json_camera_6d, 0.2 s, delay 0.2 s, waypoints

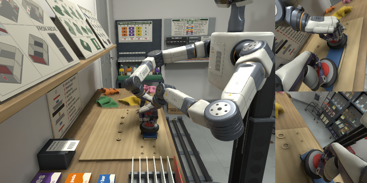R 64 124 1135, 2 96 29, 89 -15 42, 2, tips 18 34 106, 19 57 107, 6 43 72, -10 41 63, -21 39 57. L 59 167 995, 3 96 30, 78 17 -61, 2, tips 18 -34 105, 20 -58 107, 6 -44 71, -10 -41 63, -21 -40 57. Base. Camera 522, -2 -96 -29
{"right": {"position": [0.064, 0.124, 1.135], "rotation": [-0.447, -0.253, 0.858, 0.894, -0.153, 0.421], "gripper": 0.002, "thumb": [0.018, 0.034, 0.106], "index": [0.019, 0.057, 0.107], "middle": [0.006, 0.043, 0.072], "ring": [-0.010, 0.041, 0.063], "little": [-0.021, 0.039, 0.057]}, "left": {"position": [0.059, 0.167, 0.995], "rotation": [0.630, -0.245, 0.737, 0.776, 0.167, -0.608], "gripper": 0.002, "thumb": [0.018, -0.034, 0.105], "index": [0.020, -0.058, 0.107], "middle": [0.006, -0.044, 0.071], "ring": [-0.010, -0.041, 0.063], "little": [-0.021, -0.040, 0.057]}, "base": [0.000, 0.000, 0.000]}

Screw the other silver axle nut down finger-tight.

{"right": {"position": [0.062, 0.124, 1.136], "rotation": [0.306, -0.291, 0.906, 0.952, 0.068, -0.300], "gripper": 0.000, "thumb": [0.020, 0.049, 0.098], "index": [0.022, 0.043, 0.099], "middle": [0.006, 0.043, 0.067], "ring": [-0.010, 0.041, 0.059], "little": [-0.020, 0.039, 0.056]}, "left": {"position": [0.058, 0.167, 0.995], "rotation": [0.990, -0.061, 0.126, 0.138, 0.284, -0.949], "gripper": 0.000, "thumb": [0.019, -0.048, 0.098], "index": [0.021, -0.044, 0.100], "middle": [0.006, -0.044, 0.066], "ring": [-0.010, -0.041, 0.060], "little": [-0.021, -0.040, 0.055]}, "base": [0.000, 0.000, 0.000]}
